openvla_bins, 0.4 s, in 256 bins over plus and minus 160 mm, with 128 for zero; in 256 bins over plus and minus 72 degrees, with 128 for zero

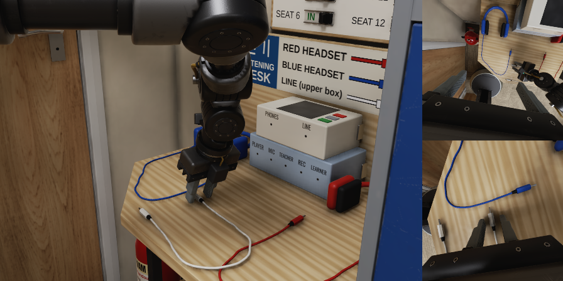R -24 110 916, -21 75 63, 83 -20 52, 32. L -90 -271 943, 0 93 36, 55 30 -78, 110. Camera 1166, 0 -93 -36

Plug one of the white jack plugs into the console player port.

128 129 128 128 128 128 1 128 128 128 128 128 128 255
